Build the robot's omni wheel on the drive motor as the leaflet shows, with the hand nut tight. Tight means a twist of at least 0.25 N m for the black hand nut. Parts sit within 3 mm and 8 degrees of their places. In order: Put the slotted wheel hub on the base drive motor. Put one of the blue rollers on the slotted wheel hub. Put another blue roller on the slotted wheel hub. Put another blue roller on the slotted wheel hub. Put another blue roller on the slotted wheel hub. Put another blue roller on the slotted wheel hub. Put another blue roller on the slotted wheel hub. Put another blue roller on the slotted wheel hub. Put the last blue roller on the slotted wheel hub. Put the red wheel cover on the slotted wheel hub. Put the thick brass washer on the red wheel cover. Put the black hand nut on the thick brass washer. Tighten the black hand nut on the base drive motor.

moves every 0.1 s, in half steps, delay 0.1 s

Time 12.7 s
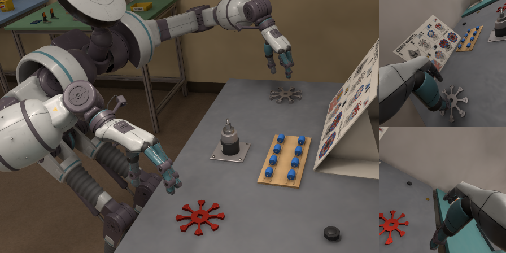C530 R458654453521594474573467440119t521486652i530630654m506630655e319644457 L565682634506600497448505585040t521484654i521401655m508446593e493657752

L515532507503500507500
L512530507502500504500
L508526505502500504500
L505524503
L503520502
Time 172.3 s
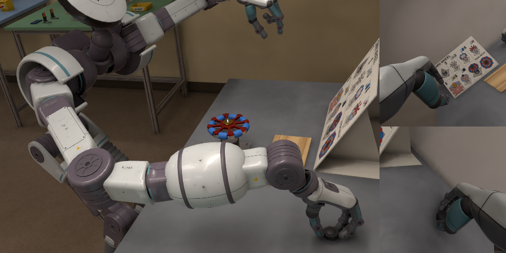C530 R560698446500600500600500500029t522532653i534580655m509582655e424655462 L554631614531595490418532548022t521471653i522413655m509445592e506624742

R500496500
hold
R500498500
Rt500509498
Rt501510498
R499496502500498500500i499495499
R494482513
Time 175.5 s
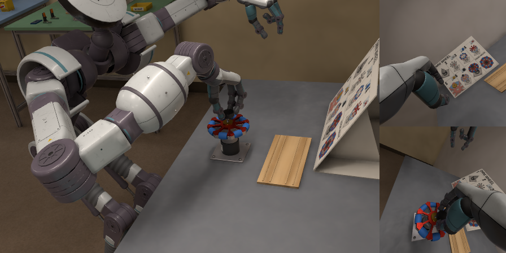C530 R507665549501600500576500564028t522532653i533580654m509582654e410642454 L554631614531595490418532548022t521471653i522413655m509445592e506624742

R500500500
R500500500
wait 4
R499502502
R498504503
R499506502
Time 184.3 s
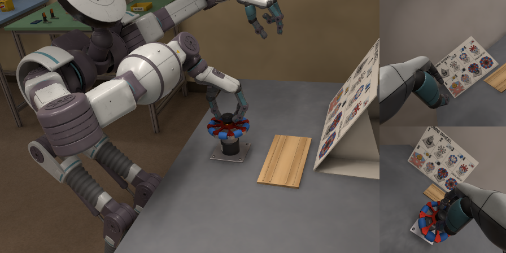C530 R507669548499600498600501497041t522527653i534588655m509588654e414617458 L554631614531595490418532548022t521471653i522413655m509445592e506624742

R501498498504416498500t499500500i499502500e443534474
R501500498506420499500m500501500
R501500498504422500500
R503500499503422499500
R503500499503420499500
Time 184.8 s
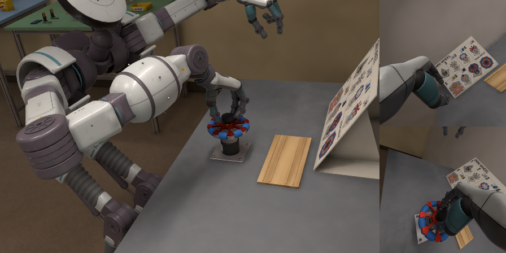C530 R507669548500600499576501565041t521527653i533589655m509589654e407626453 L554631614531595490418532548022t521471653i522413655m509445592e506624742

R503502499503420502500
R503502499503418502500e544538513
R502500501502412501500
R502498501502404501500e577534532
R503500502501400503500
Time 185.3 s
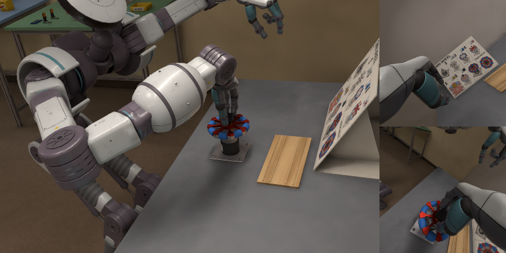C530 R507669548501600500515500599041t521527653i533589655m509589654e419636457 L554631614531595490418532548022t521471653i522413655m509445592e506624742

R503500502499398502500e596516551
R501500503499396502500e592492556
R501498503498396503500i500499500m500499500e590482559
R501500503498398503500t500504500i500496500m500496500e586484562
R501502503498400503500i500495500m500495500e574452559
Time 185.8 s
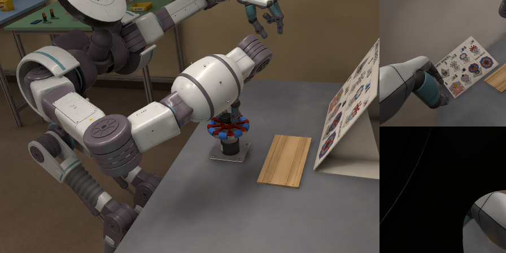C530 R507670548501600501423500564037t521529653i533587655m509587654e441637471 L554631614531595490418532548022t521471653i522413655m509445592e506624742

R502498501499432502500t500504500i500495500m500495500e547440542
R500496500497472501500t500503500i500495500m500495500
R498498499497494501500t500503500i500495500m500495500
Rt500499500i501500500m500495500
Rt501509498i500497499m500497499
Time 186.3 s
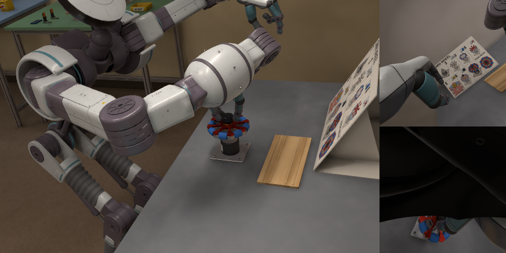C530 R507669548500600500411500546031t521530653i534583655m509581655e447629476 L554631614531595490418532548022t521471653i522413655m509445592e505624742

R500500500500504500500t502521495i499491497m500492496
R500498500500512500500t503528492i498487496m499489495
R500498500500542500500t502521494i499490497m500491496e474500477
R500498500500576500500t503522494i498489497m500489496e447496457
R498498499500596500500t502525493i498487497m500488496
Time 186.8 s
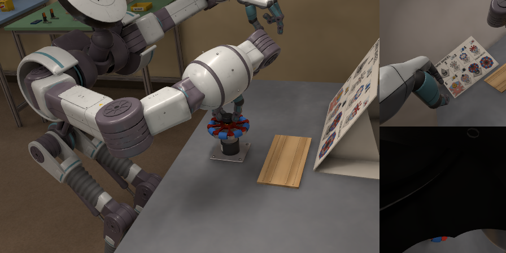C530 R508669548500600499429500571027t521533653i534581654m509581654e441629471 L554631614531595490418532548022t521471653i522413655m509445592e506625742

R498498499501600498500t503528491i498486496m499487495e413490443
R498498499501600498500t503530490i498484495m499485494
R498498499501600498500e403478448
R498498499502600497500
R498498499502598497500e408460463
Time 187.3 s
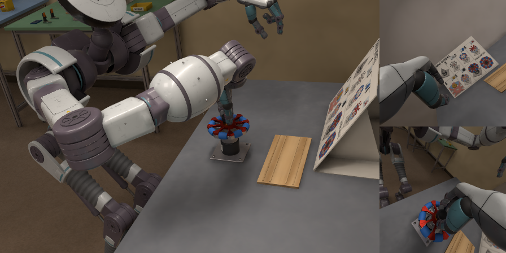C530 R507669548499600498513502599027t521533653i534581654m509580654e419624459 L554631614531595490418532548022t521471653i522413655m509445592e505624742

R498498499502590497500
R498498499500580496500
R500498500500574496500e452448493
R500498500499572497500
R498498499501570498500
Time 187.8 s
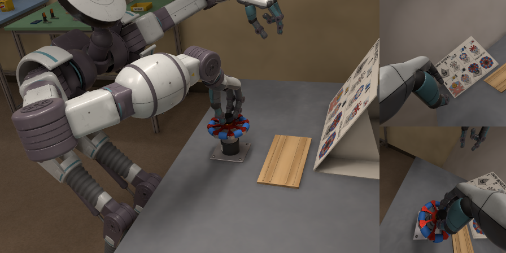C530 R507669548499600500577501564027t521533653i534581654m509580654e405611455 L553631614531595490418532548022t521471653i522413655m509445592e506624742

R500498500499570497500e494472506
R499498502498572499500e514500504
R500498500498576499500
R500498500498580499500t505530490
R499498502497586498500
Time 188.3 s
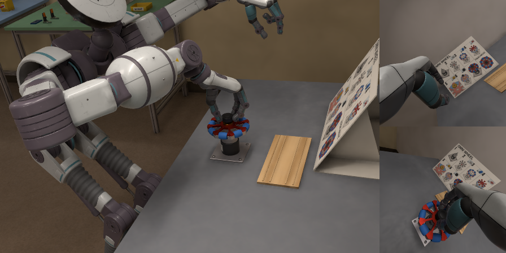C530 R507669548499600501600501500027t522533653i534581654m509580654e408607458 L554631614531595490418532548022t521471653i522413655m509445592e506624742

R502498501496590500500e574450547
R502498501497596501500
R502498501497600501500e595452567
R502498501497600501500
R503496499494584501500t502519495i498491498m499492497e582470566
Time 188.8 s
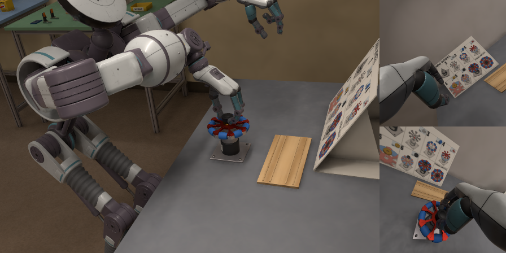C530 R507670548501600502558501418027t522533653i534581654m509580654e429597472 L554631614531595490418532548022t521471653i522413655m509445592e506624742

R503496499494544501500t500503500i500499500m500499500
R503498499496496502500t501500500i500501500m500501500
R501498498498446503500t501500500e459508467
R500500500499412502500i500501500m500501500
R497500501500400500500t500500499i500501500m500501500e407536430
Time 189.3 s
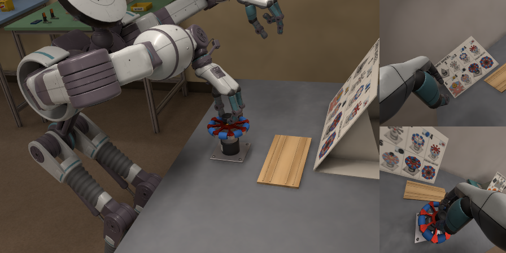C530 R508669548500600499575500434031t523530653i534582654m509581654e427597470 L554631614531595490418532548022t521471653i522413655m509445592e506624742

R498500499503400499500t499497499i500505500m500505500
R498500499503404499500t499495500i500507500m501509500e409544442
R498502499503408499500t499497500e419532456
R500500500503416499500i500502500m500503500
R500500500504424500500t499501500e457532475
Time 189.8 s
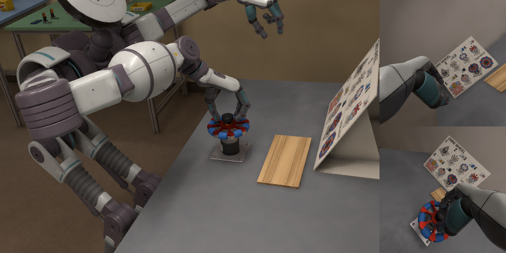C530 R507669549500600498598501519042t522527653i534589655m509590654e407606458 L554631614531595490418532548022t521471653i522413655m509445592e506624742

R501500498504428500500
R501502498504428500500
R501502498503428502500
R501502498502428501500e515544495
R502500501502428501500
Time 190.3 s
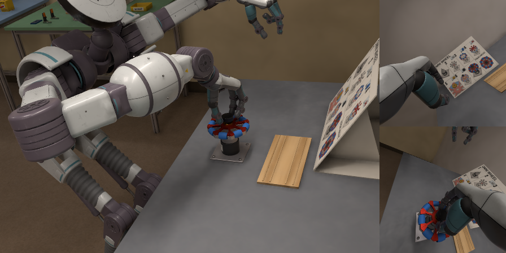C530 R507669548500600499571501571041t521527653i534589655m509589654e406616455 L554631614531595490418532548022t521471653i522413655m509445592e506624742

R502500501502426501500
R502504501503418502500e555548514
R502502501502410504500
R502502501501404503500
R502500504501400503500e593526544
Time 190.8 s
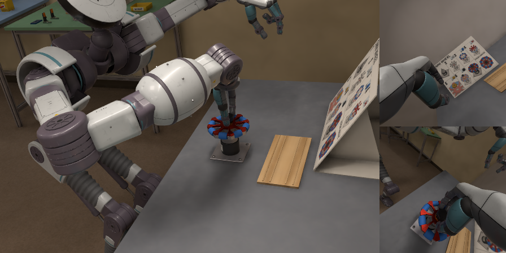C530 R507669548501600500502500600041t521527653i534589655m509589654e420628459 L554631614531595490418532548022t521471653i522413655m509445592e506624742

R502500504501398503500
R501498503499396502500e596500558
R501504503498396503500t500503500i500497500m500497500e589486561
R501500503498398503500t500504500i500495500m500495500e584482562
R500498504498420503500t500504500m500495500e559478549
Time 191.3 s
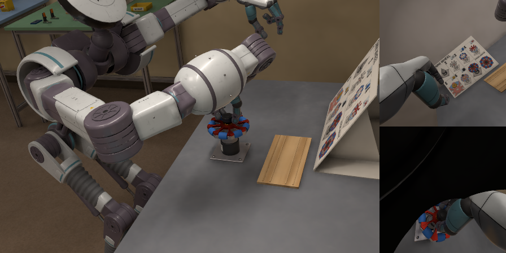C530 R508669548501600501421500561036t521530653i534586655m509586654e442628473 L554631614531595490418532548022t521471653i522413655m509445592e506624742

R501500503498458503500t500503500i500495500m500495500
Rt500503500i500495500m500495500
R498502499t500503500i499500500m500500499
Rt500504499i499497499m500498499
R500500500500504500500t502516496i498492498m500493497
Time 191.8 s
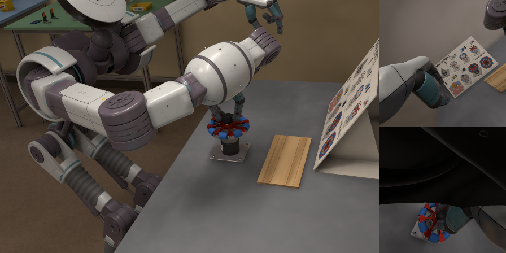C530 R508669548500600500411500546030t521533653i534583655m509583654e447626476 L554631614531595490418532548022t521471653i522413655m509445592e506624742

R498500499500508500500t503526492i498485496m499486495
R498500499498532499500t503529490i498484495m499485494e478496482
R498500499498566499500t504529490i498484495e452492463
R498500499500592500500m500486495e429492448
R499500497501600498500
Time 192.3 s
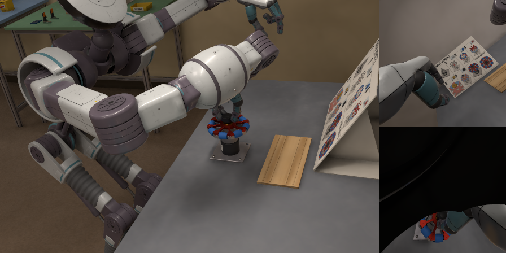C530 R507669548499600498438501579026t520534652i534581654m509581653e438625470 L554631614531595490418532548022t521471653i522413655m509445592e506624742

R499500497502600497500e406488443
R499500497502600497500 Le500500500
R498500499502600497500e406474455
R499500497502600497500e411462465
R499500497502592497500
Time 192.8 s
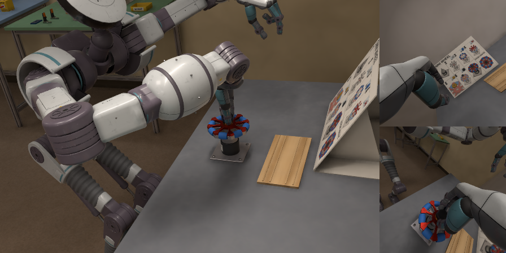C530 R507669548499600499533502594026t521535652i534582654m509581654e415618458 L554631614531595490418532548022t521471653i522413655m509445592e506624742

R498498499502582497500e433444486
R498500499501574498500
R498500499499570497500
R498498499499568497500
R498498499499568497500
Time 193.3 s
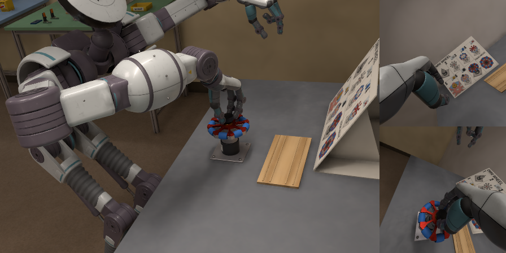C530 R507669548499600500585501553026t521535652i534582654m509581654e403604457 L554631614531595490418532548022t521471653i522413655m509445592e506624742

R500498500498568499500e505482508
R500498500498570499500e522524499
R500498500498572499500e536522506
R500498500497578498500
R500498500496584500500
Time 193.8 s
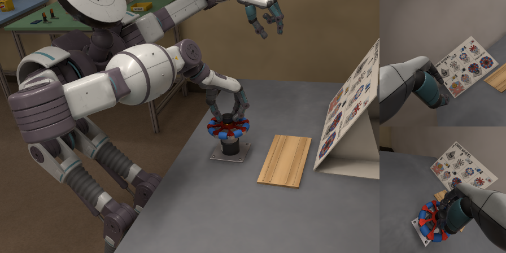C530 R507669548500600501599500488026t522534652i534582654m509581654e409603459 L554631614531595490418532548022t521471653i522413655m509445592e506624742

R500498500497588501500e573454549
R500498500497594501500
R501498498496598500500e597450575
R503498499496600500500
R503498499497578501500t501515496i499492498m499493498e572472562
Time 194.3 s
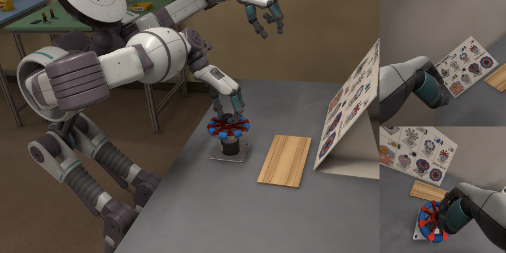C530 R507670549501600501555500417026t521534652i534581654m509581654e430593474 L554631614531595490418532548022t521471653i522413655m509445592e506624742

R501498498t500501500i500501500m500501500
R501498498498486503500t501500500
R499498497499438502500i500502500m501501500
R498500499500408500500t501501500m500501500e418528434
R498500499500396500500t500501500i500502500m500501500
